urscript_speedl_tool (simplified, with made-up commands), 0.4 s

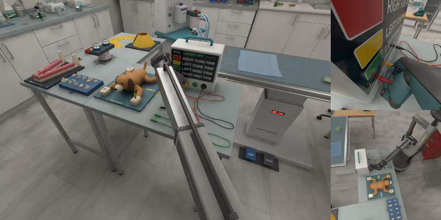R 74 555 860, -1 85 53, 93 21 -31, 0, tips 15 37 104, 19 56 103, 7 33 70, -8 28 65, -17 31 57. Base. Camera 1437, 0 67 74, 100 0 0

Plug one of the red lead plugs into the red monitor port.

speedl(in_tool([-0.001, 0.007, 0.003, 0.00, 0.00, 0.00]), a=5)
rq_move(255)
set_thumb([0.000, 0.000, 0.000])
set_index([0.000, 0.000, 0.000])
set_middle([0.000, 0.000, 0.000])
set_ring([0.000, 0.000, 0.000])
set_little([0.000, 0.000, 0.000])
set_base([0.001, 0.000, -0.001])
